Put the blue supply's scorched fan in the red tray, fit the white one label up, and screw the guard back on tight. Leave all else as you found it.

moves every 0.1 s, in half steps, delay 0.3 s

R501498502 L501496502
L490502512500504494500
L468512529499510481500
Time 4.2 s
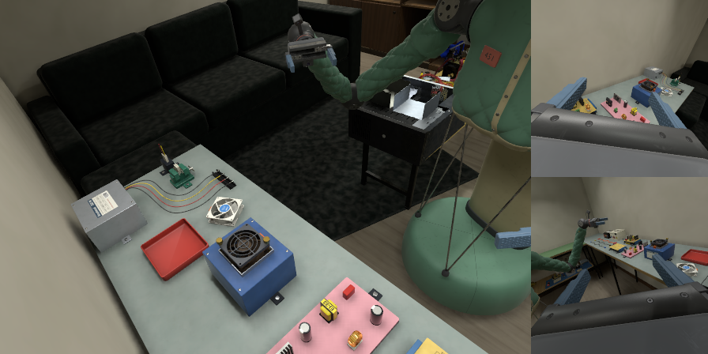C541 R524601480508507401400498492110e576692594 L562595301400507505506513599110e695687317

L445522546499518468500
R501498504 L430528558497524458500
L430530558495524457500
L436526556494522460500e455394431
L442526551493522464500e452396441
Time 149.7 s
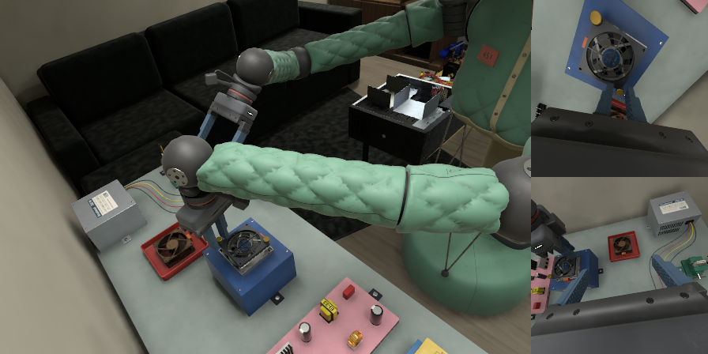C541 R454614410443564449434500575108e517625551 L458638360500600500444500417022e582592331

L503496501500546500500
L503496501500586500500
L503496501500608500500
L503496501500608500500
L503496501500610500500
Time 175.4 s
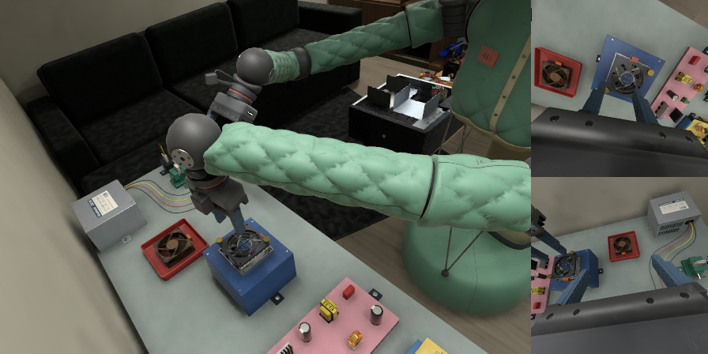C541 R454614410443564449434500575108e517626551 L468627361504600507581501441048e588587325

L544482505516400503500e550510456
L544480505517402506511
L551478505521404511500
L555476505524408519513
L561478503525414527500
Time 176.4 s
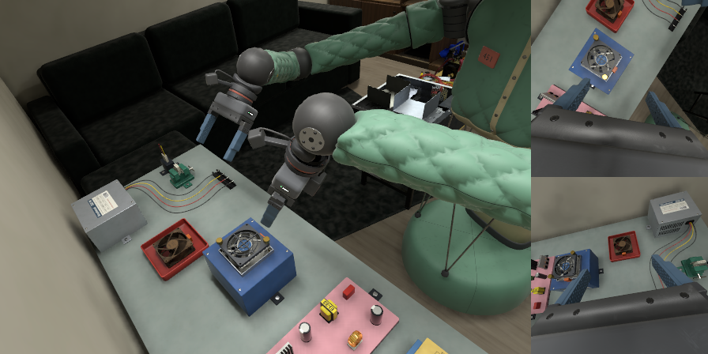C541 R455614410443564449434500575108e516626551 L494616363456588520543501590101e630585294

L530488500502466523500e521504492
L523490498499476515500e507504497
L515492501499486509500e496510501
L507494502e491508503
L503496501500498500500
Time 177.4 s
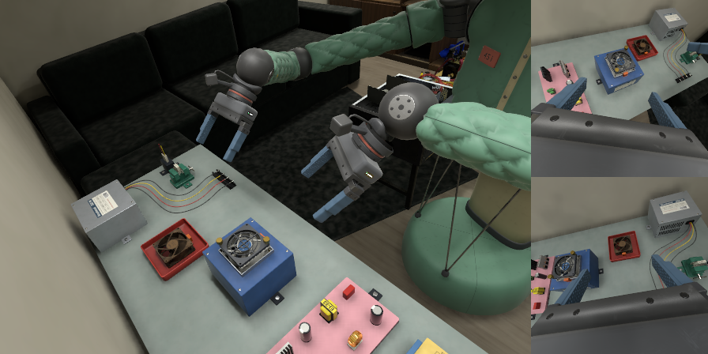C541 R454614410443564449434500575108e516626551 L508612361426567494491500600110e647588287

hold
hold
hold
hold
hold
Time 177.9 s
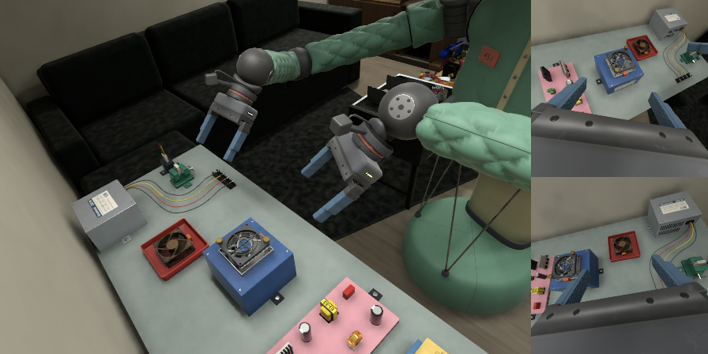C541 R454614410443564449434500575108e517626551 L508612361426567494491500600110e647588287

hold
hold
hold
hold
hold
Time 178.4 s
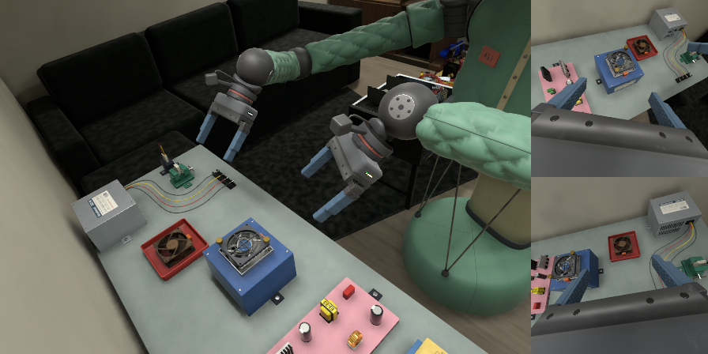C541 R454614410443564449434500575108e517626551 L508612361426567494491500600110e647588287

done
